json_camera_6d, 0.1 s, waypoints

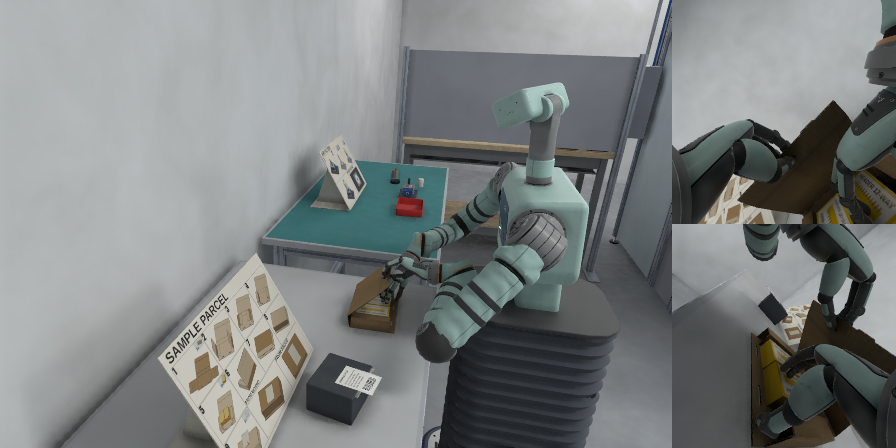R 169 228 1440, -32 94 13, -57 -8 -82, 59, tips 12 4 104, 18 75 105, 4 75 105. L 151 153 1355, -74 53 41, 63 76 15, 0, tips 15 -43 101, 21 -51 105, 2 -51 104. Base. Camera 787, 2 -92 -38
{"right": {"position": [0.169, 0.228, 1.440], "rotation": [0.756, 0.338, -0.560, -0.570, -0.079, -0.818], "gripper": 0.059, "thumb": [0.012, 0.004, 0.104], "index": [0.018, 0.075, 0.105], "middle": [0.004, 0.075, 0.105]}, "left": {"position": [0.151, 0.153, 1.355], "rotation": [0.231, -0.371, 0.900, 0.632, 0.760, 0.151], "gripper": 0.000, "thumb": [0.015, -0.043, 0.101], "index": [0.021, -0.051, 0.105], "middle": [0.002, -0.051, 0.104]}, "base": [0.000, 0.000, 0.000]}

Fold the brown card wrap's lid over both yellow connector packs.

{"right": {"position": [0.168, 0.232, 1.444], "rotation": [0.755, 0.336, -0.562, -0.577, -0.066, -0.814], "gripper": 0.067, "thumb": [0.009, -0.008, 0.102], "index": [0.018, 0.075, 0.105], "middle": [0.004, 0.068, 0.106]}, "left": {"position": [0.151, 0.153, 1.356], "rotation": [0.206, -0.367, 0.907, 0.633, 0.757, 0.162], "gripper": 0.000, "thumb": [0.017, -0.066, 0.085], "index": [0.017, -0.030, 0.094], "middle": [0.003, -0.042, 0.100]}, "base": [0.000, 0.000, -0.001]}
